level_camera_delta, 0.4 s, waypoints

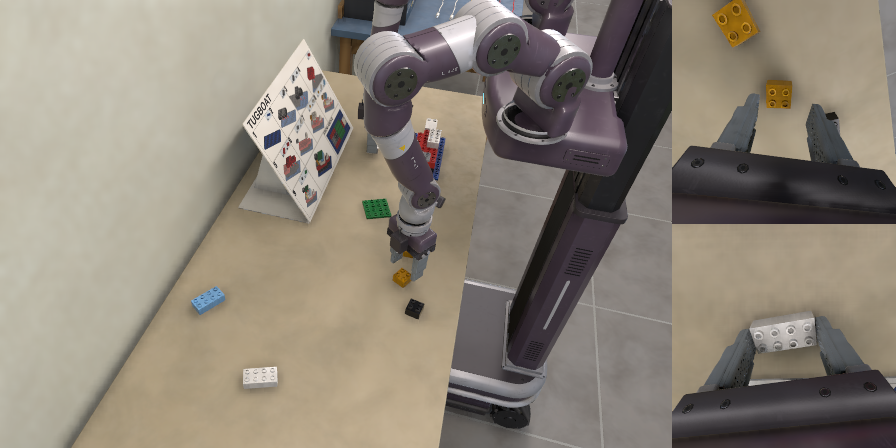R 123 933 1269, 1 100 0, -12 0 -99, 68. L 170 894 767, 1 100 0, 61 0 -79, 53. Base. Camera 954, 1 71 71, 100 -2 0

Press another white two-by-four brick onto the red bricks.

R500498500500499501484 L500500500 B500500500
